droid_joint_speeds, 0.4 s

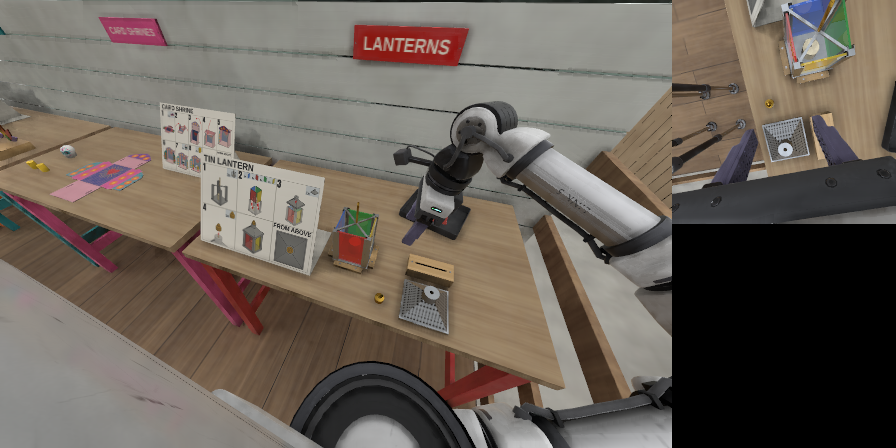R joints 66 102 -67 120 -61 93 -35, 617 20 1058, -1 22 -98, 100 8 0, 66. Torso joints 612. Base. Camera 244 33 1406, 64 28 -71, 40 -92 0

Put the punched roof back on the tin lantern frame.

[0.36, -0.02, -0.14, 0.19, -0.33, 0.18, -0.26, 0.40, 0.000, 0.000, 0.000, 0.000]
